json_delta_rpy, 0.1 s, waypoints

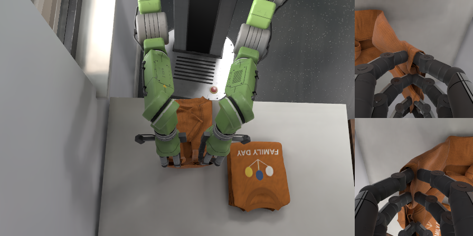R 661 -14 212, 34 16 -93, -91 -17 -37, 0, tips 19 -5 146, 18 11 146, -18 6 148, -18 -10 148. L 641 92 212, 39 -15 -91, 91 17 37, 0, tips 19 2 146, 18 -14 146, -18 -6 148, -18 4 148. Base. Camera 779 22 1203, -24 -4 -97, -17 99 0

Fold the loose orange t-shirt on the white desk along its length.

{"right": {"position": {"x": 16.7, "y": 2.5, "z": -20.6}, "rotation": {"roll": 0.1, "pitch": -0.3, "yaw": 0.4}, "thumb": {"thumb_x": -0.2, "thumb_y": 23.7, "thumb_z": -14.5}, "index": {"index_x": 0.0, "index_y": -33.5, "index_z": -20.4}, "middle": {"middle_x": 0.0, "middle_y": -36.0, "middle_z": -24.1}, "ring": {"ring_x": 0.0, "ring_y": 36.4, "ring_z": -23.5}}, "left": {"position": {"x": 15.9, "y": 2.8, "z": -20.4}, "rotation": {"roll": 0.1, "pitch": -0.4, "yaw": 0.5}, "thumb": {"thumb_x": -0.1, "thumb_y": -22.8, "thumb_z": -14.9}, "index": {"index_x": 0.0, "index_y": 34.4, "index_z": -19.5}, "middle": {"middle_x": 0.0, "middle_y": 35.5, "middle_z": -24.5}, "ring": {"ring_x": 0.0, "ring_y": -36.3, "ring_z": -25.5}}, "base": {"forward": 0.5, "left": 0.1, "turn_left": 0.0}}
